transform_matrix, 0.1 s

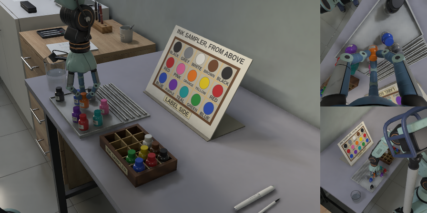R 345 241 818, 0 0 -100, 71 70 0, 15, tips 0 -17 146, 13 7 146, -14 8 146. Base. Camera 479 -731 1343, 10 86 -51, 100 -9 4
matrix: -0.700 0.714 0.001 0.345 0.714 0.700 0.000 0.241 -0.001 0.001 -1.000 0.818; gripper: 0.015; thumb: 0.000 -0.017 0.146; index: 0.013 0.007 0.146; middle: -0.014 0.008 0.146
base: 0.000 0.000 0.000

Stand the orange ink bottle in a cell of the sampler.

matrix: -0.700 0.714 0.001 0.348 0.714 0.700 0.000 0.236 -0.001 0.001 -1.000 0.847; gripper: 0.000; thumb: 0.000 -0.007 0.142; index: 0.002 0.001 0.141; middle: -0.003 0.002 0.141
